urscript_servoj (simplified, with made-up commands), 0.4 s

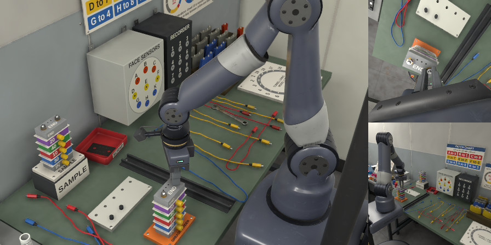R joints -26 20 114 0 46 162, 347 139 167, 1 0 -100, 70 -72 1, 12. Torso joints 516. Base. Camera -93 826 943, 42 -69 -59, -85 -52 1
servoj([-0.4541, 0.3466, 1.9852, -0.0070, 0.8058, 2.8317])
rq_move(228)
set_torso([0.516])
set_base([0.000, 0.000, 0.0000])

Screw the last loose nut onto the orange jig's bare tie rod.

servoj([-0.4527, 0.3486, 1.9834, -0.0080, 0.8053, 2.8303])
rq_move(193)
set_base([0.000, 0.000, 0.0002])
